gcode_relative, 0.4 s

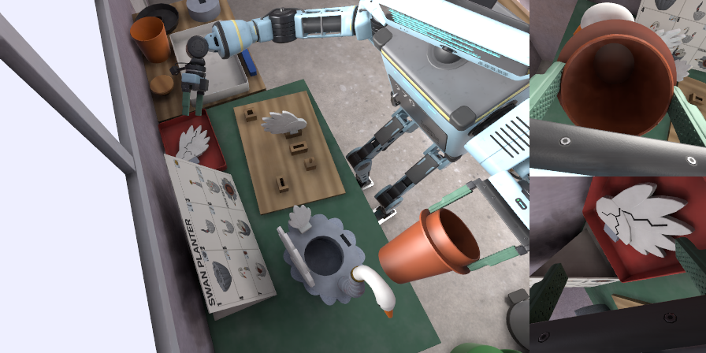R 715 -395 109, 51 63 -58, -36 -45 -82, 110. L 439 346 432, 76 -8 -64, -11 -99 0, 100. Base. Camera 772 317 992, -16 -38 -91, -87 48 -5

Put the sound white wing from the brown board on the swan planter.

T1 G91 G1 X-24.0 Y15.1 Z72.2 A-3.6 B6.1 C3.9 S109.6
T2 G91 G1 X0.0 Y0.0 Z0.0 A0.0 B0.0 C0.0 S90.0
